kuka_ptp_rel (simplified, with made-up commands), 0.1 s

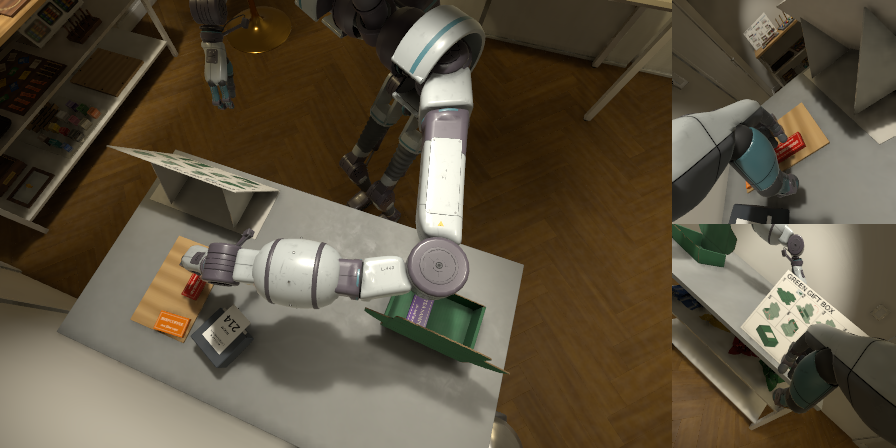R joints 74 101 -58 143 88 -37 -1, 447 -299 1027, 6 6 -100, 70 71 9, 28, tips 22 34 153, 30 82 155, 6 82 155. L joints 106 49 -87 95 89 -49 -17, 799 150 970, 10 3 -99, -51 86 -2, 62, tips 21 -17 153, 30 -99 155, 6 -100 154. Torso joints 465. Base. Camera 642 578 1893, -20 -32 -93, -78 62 -5

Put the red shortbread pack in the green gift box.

R: PTP_REL {A1 -0.01, A2 -0.02, A3 -0.02, A4 -0.06, A5 0.05, A6 0.01, A7 -0.08}
R: GRIP(28.0)
L: PTP_REL {A1 -0.20, A2 -2.77, A3 -0.45, A4 -2.22, A5 -2.67, A6 0.52, A7 0.43}
L: GRIP(62.1)
